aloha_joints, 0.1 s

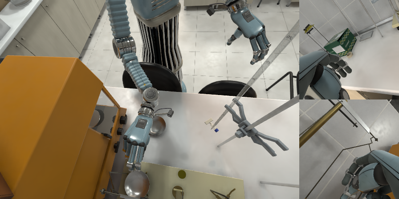R joints 19 18 5 67 -78 -42 95, 615 -489 1092, 46 -51 -73, 49 -54 68, 23, tips 16 69 126, 25 109 127, 6 109 127, -9 63 72, -20 61 63. L joints 50 55 -65 127 20 -80 83, 490 109 1131, 0 0 -100, -100 0 0, 108, tips 16 -23 126, 25 -155 127, 7 -155 127, -11 -156 122, -28 -156 103. Torso joints 625. Camera 713 -407 1651, -45 13 -89, 53 84 -14
[0.877, 0.968, -1.138, 2.208, 0.343, -1.403, 1.449, 1.00, 0.016, -0.023, 0.126, 0.025, -0.155, 0.127, 0.007, -0.155, 0.127, -0.011, -0.156, 0.122, -0.028, -0.156, 0.103, 0.331, 0.318, 0.079, 1.174, -1.359, -0.740, 1.653, 0.21, 0.016, 0.069, 0.126, 0.025, 0.109, 0.127, 0.006, 0.109, 0.127, -0.009, 0.063, 0.072, -0.020, 0.061, 0.063, 0.625]

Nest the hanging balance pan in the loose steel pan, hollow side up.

[0.825, 0.946, -1.058, 2.215, 0.339, -1.433, 1.389, 1.00, 0.016, -0.023, 0.126, 0.025, -0.155, 0.127, 0.007, -0.155, 0.127, -0.011, -0.156, 0.122, -0.028, -0.156, 0.103, 0.326, 0.312, 0.095, 1.200, -1.347, -0.732, 1.622, 0.22, 0.016, 0.069, 0.126, 0.025, 0.109, 0.127, 0.006, 0.109, 0.127, -0.009, 0.063, 0.072, -0.020, 0.061, 0.063, 0.602]
